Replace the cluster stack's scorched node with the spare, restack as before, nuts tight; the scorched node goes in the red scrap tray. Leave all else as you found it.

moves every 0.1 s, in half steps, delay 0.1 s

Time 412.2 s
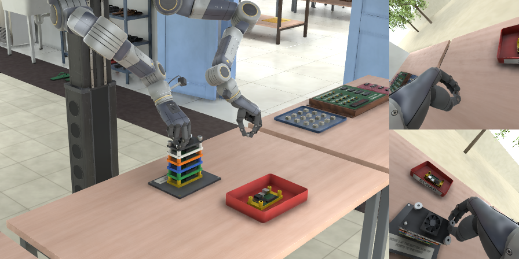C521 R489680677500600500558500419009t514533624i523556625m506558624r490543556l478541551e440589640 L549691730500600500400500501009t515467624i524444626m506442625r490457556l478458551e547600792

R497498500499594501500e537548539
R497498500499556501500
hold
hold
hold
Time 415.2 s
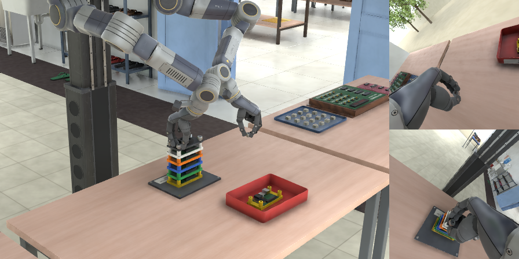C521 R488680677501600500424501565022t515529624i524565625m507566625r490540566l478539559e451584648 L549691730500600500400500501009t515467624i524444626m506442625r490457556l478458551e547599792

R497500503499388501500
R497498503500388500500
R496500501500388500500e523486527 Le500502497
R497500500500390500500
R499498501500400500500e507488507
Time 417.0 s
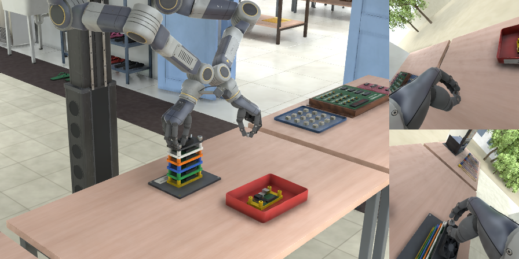C521 R489680677500600500434500425020t515529624i524564625m507565625r490540566l478539559e462581660 L549691730500600500400500501009t515467624i524444626m506442625r490457556l478458551e547599792

Rt500503501i500496501m500495500
R497498500499504499500i500494500m500495500
R497500500499506499500t500499500i500497499m500494500
R497500500500510500500t500505498i499496498m499498498
R497500500501520499500t501511496i499495498m499497497r500500497l501500498
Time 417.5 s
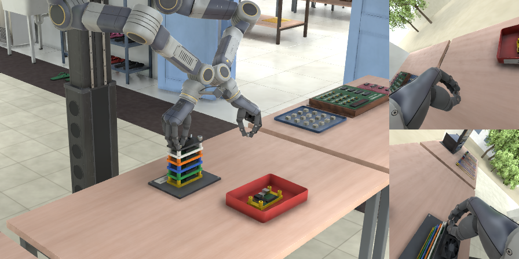C521 R488680677500600499430499429011t515532625i524558626m507557626r490540566l478539559e462581660 L549691730500600500400500501009t515467624i524444626m506442625r490457556l478458551e547599792

R497500500501556499500t502515496i499493498m499495497
R497498500500592500500t502513496r500500497l501500497
R497498500500608500500t502510497m500496498r500500497
R496500498500612500500t502511497m500495498r500500497l501500498
R496500498501612499500t502512496i498493497r500500497l500500498
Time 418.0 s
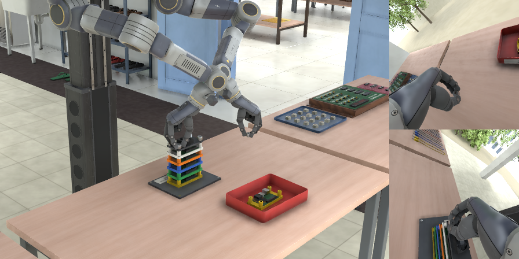C521 R489680678500600499400500492009t515534624i525558626m506557625r490540562l479539556e459587657 L549691730500600500400500501009t515467624i524444626m506442625r490457556l478458551e547599792

R496498498501612499500r500500497l500500498
R496498498501612499500l500500498
R497500500500612500500r500501497l500501498
R496498501500610500500
R496498501499610499500
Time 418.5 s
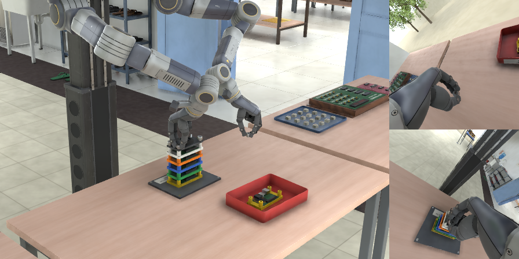C521 R489680677500600500445500584009t514534624i524558625m506557625r490541558l479540553e444593644 L549691730500600500400500501009t515467624i524444626m506442625r490457556l478458551e547599792

R496498501500612497500i498493498r500501499l500501499
R496498501500612497500
R497498500500612500500e417470471
R497500500500610500500t503512496r499501499
R496498501500598497500
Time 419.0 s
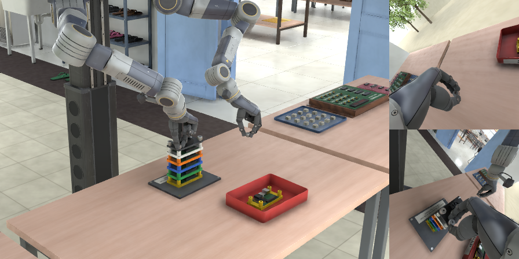C521 R488680677499600500547501589009t514534624i524558626m506557625r490542556l478541551e419590632 L548691729500600500400500501009t515467624i524444626m506442625r490457556l478458551e547599792

R497500503499586499500
R498500504500572500500
R497498503499548499500
R500496503500526497500e546462525
R499496501499518499500e511494506
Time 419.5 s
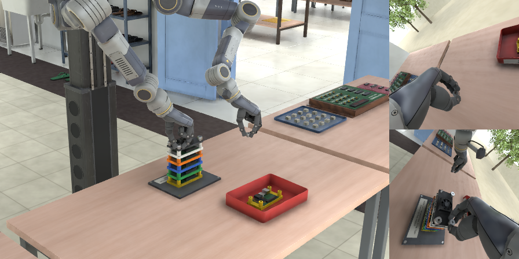C521 R488680677500600500591500542009t515534624i524558626m506557625r489542556l478541551e429566637 L549691729500600500400500501009t515467624i524444626m506442625r490457556l478458551e547599792

R497498500500518500500
R497498500500518500500e506500503
R499498501500516500500e506500503
R499498501499516501500e504500502
R499498501499518499500 Lt499489497i500505498
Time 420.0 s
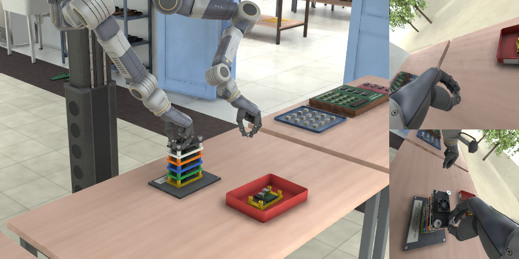C521 R488680677500600500597500526009t515534624i524558626m506557625r489542556l478541551e431565638 L549691730500600500400500501009t515467624i524444626m506442625r490457556l478458551e547599792

R499498501499518499500
R499498501500518500500
R499498501500518500500e504506502
R499498501500520500500 Lt501488496i499503499
R500498503501546499500e499530493
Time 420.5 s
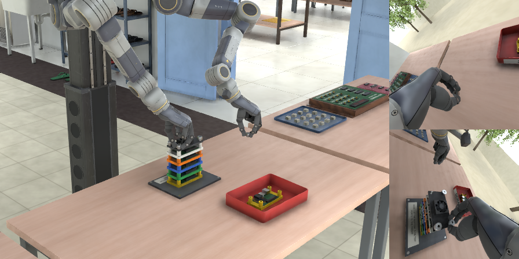C521 R488680677500600500600500509009t515534624i524558626m506557625r489542556l478541551e433566638 L549691729500600500400500501008t514467624i525445625m506442625r490457556l478458551e547599792

R501498501500584500500e504560490
R499498501500606500500e524578502
R497498500500612500500e546576519
R499498501499614501500e556574530
R499498501499614501500e553574535
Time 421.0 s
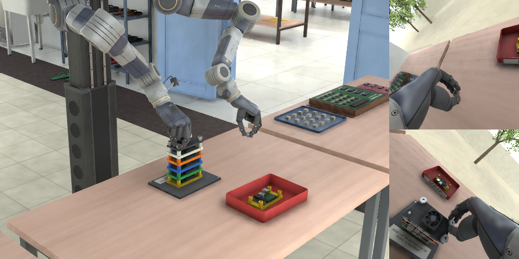C521 R488680677501600501572500431009t512533624i524557625m506558625r489542556l478541551e437581639 L549691729500600500400500501008t514466624i525444626m506442625r490457556l478458551e547599792

R497498500500610500500 Lt502489497i498505498m499508496
R497498500500604500500t509513497r500501500e533566538
R496500501499572501500
R494500500499530501500t508510498i499496499
Rt508509498m500493497
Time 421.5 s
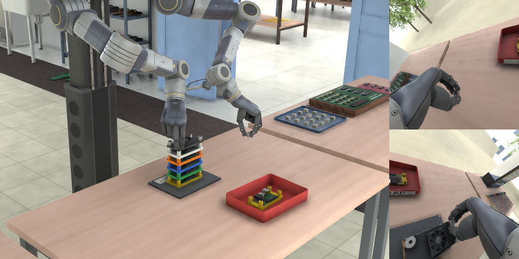C521 R489680678500600500496500400008t512535624i524556625m506559626r490543556l478541551e448599648 L549691730500600500400500501008t515467624i524444625m505443625r490457556l478458551e547599792

Rt508510497
Rt507510497i498495498
Rt503505499i499498499m500497499 Lm500506497
R496500498500498500500t499500500i500501500m500501500
Rt500498500i500502500m500502500
Rt500497500i500503500m500503500
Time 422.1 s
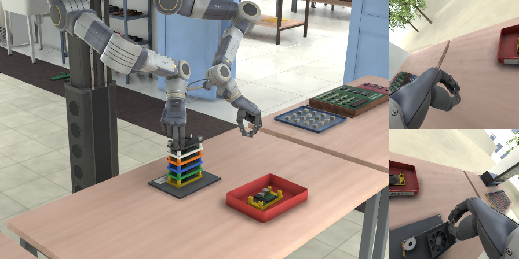C521 R489680678500600500495500400009t513534624i524557625m506559626r490543556l478541551e448599648 L549691730500600500400500501008t515467624i524444625m505443624r490457556l478458551e547599792

R497498500t501496500i500504500m500504500
R497496500t501491500i500511500m500509500r500498502l500499502
R497484500t502484500i499519499m500516499r500499504l500499503
R497466500t502482500i499520499m500518499r501497505
R492458491t501488500i500512500r500499506l501498503
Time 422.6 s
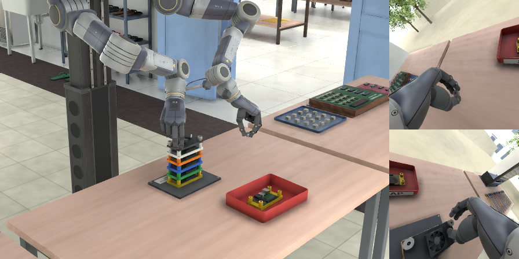C521 R488679677500600500496500400033t513523624i524571626m507571626r490541558l478541553e447599647 L549691730500600500400500501008t515467624i524444625m505443624r490457556l478458551e547599792

R483460480l501498503e479472478
R468474461500498500500i500501500r500501503l501499503e464466468 L486492494
R456490442500496500500r500500502e446468461 L469484485500498500500t500488496
R445502428500496500500t501500500r500500502l500500502e423478454 L450472473
R438510418500496500500e415474457 L431462463501496499500
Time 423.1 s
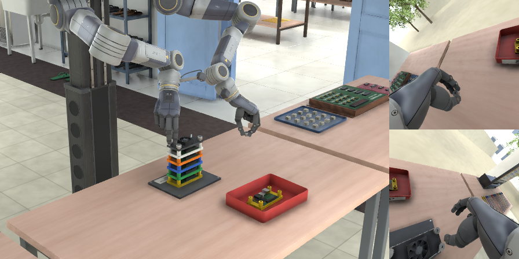C521 R482671669500600500498500400057t514511624i524583625m507583625r490540565l479539558e439591640 L546689728500600500400500501008t515467624i524444625m505443624r490457556l478458551e547600790

R435514415500494500500e409472463 L420458457
R435516418500494500500e407474470 L416456456500496500500
R437518419499496499500e413472478 L416456456500494500500
R440516419499496499500e414472485 L417456457500494500500
R445514428500496500500e412490492 L415460457500496500500
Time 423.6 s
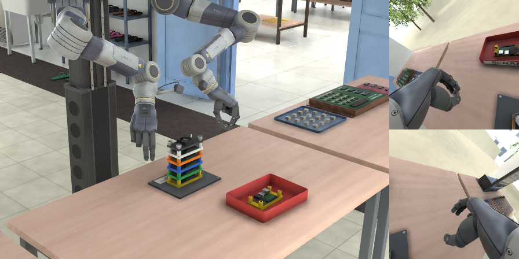C521 R467674649500600500502500400057t515511624i524583625m507583625r490540566l478539559e414584631 L528679718500600500400500497008t515466624i524444625m505443625r490457556l478458551e545606773

R453512440499496501500e418504498 L413466456500496500500e467518405
R464510457 L419478459500496500500e465498400
R475506471500498500500 L429490463500496500500e467478404
R488502484 L445504472e472484430
L464516482499498501500e474502458
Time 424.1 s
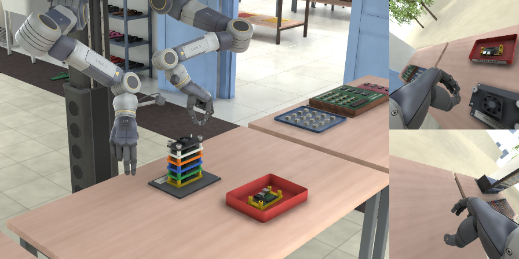C521 R454678632500600500506500400057t515511624i524583625m507583625r490540566l478539559e396582630 L503671705501600500400501492008t515466624i524444625m505443625r490457556l478458551e537607747

L480524491
L493526498
L497518503
L500506503
hold
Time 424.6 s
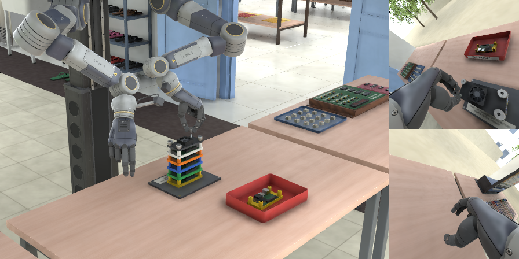C521 R454678631500600500506500400057t515511624i524583625m507583625r490540566l478539559e395581630 L498676702501600500400500491008t515466624i524444625m505443625r490457556l478458551e532610741

L500500503
hold
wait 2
R504498504 L501498504
hold
L501500504
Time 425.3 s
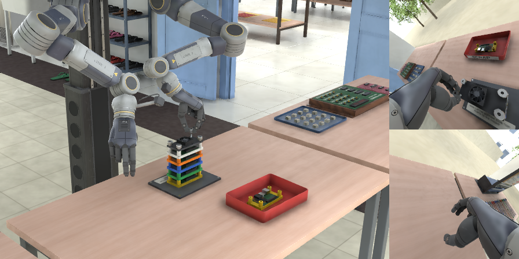C521 R454678631500600500506500400057t515511624i524583625m507583625r490540566l478539559e396582630 L498676702500600500400500491008t515466624i524444625m505443625r490457556l478458551e532610742

hold
hold
L499502501
L499504501
L499504501
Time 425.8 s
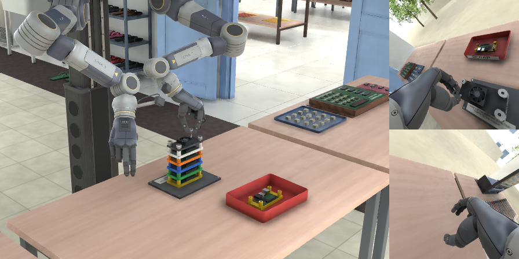C521 R454678631500600500506500400057t515511624i524583625m507583625r490540566l478539559e396582630 L498677702500600500400500491008t515466624i524444625m505443625r490457556l478458551e532610742

L499504501
L500504503
L500504503
hold
hold
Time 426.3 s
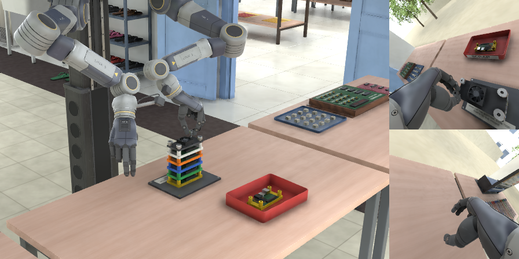C521 R454678631500600500506500400057t515511624i524583625m507583625r490540566l478539559e396582630 L498678702500600500400500491008t515466624i524444625m505443625r490457556l478458551e532610742

hold
L498502504500502500500
L498506504500506500500
L500506503500512500500
L500504503500524500500
L501502501500558500500e527456510
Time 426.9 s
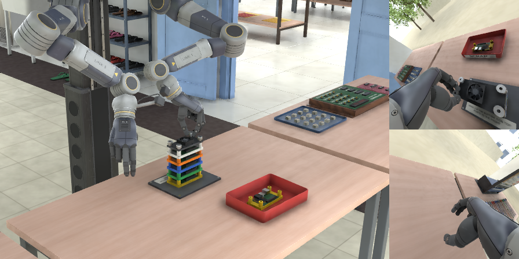C521 R454678631500600500506500400057t515511624i524583625m507583625r490540566l478539559e396582630 L498679702500600500400500499008t515466624i524444626m505443625r490457556l478458551e532610742

L500502503500592500500
L500500503500608500500t499488496i499506498m501506498e547408532
L501498501500612500500
L501500504500612500500e542420567
L500500503500612500500e539428581
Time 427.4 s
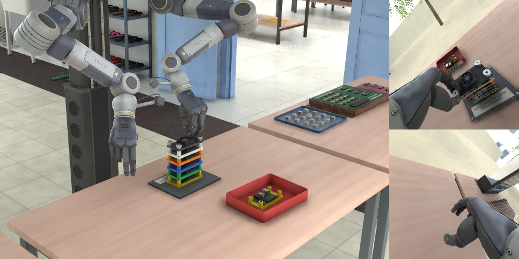C521 R454678631500600500506500400057t515511624i524583625m507583625r490540566l478539559e396582630 L498680702500600500429500571008t515467624i524444625m506443625r490457556l478458551e542592749

L501498501499612501500
L501500501499612501500
L500500500500612500500
L500498500500612500500
L500498500500612503500
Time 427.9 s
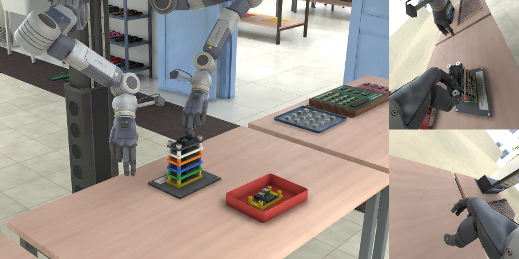C521 R455678631500600500506500400057t515511624i524583625m507583625r490540566l478539559e396582630 L498680702501600500538500592008t514466624i524444625m507442625r490457556l478458551e546572761

L500500500501612501500e489498469
L499498499500612500500
L497498500499612501500e498556472
L500498500501610501500t501488496e496570470
L500500500501610499500e480560444
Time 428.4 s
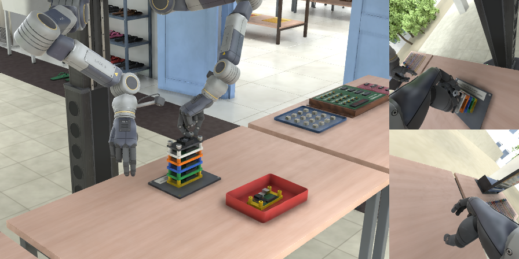C521 R455678631500600500506500400057t515511624i524583625m507583625r490540566l478539559e396582630 L498680702500600499599500511008t514467624i524444625m507442625r490457556l478458551e544573754

L499500501500612500500e468546429
L499500501500612500500
L499498501501610499500
L499498501501612499500
Re501500499 L499500501500612500500e450514442
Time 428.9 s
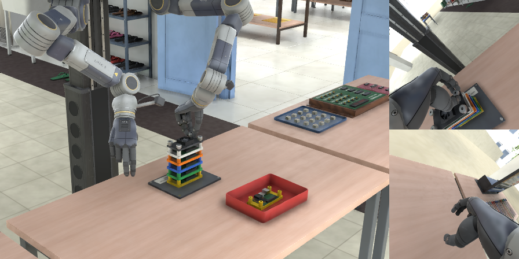C521 R454678631500600500506500400057t515511624i524583625m507583625r490540566l478539559e396582630 L498680702500600500558500419008t515466624i525444626m507442625r490457556l478458551e535583736

L499498501500610500500
L498500504500610500500t501489497i498506498m499508496
L498500504500612500500e464490465
L498498504500608500500e478496480
L499498501499596499500
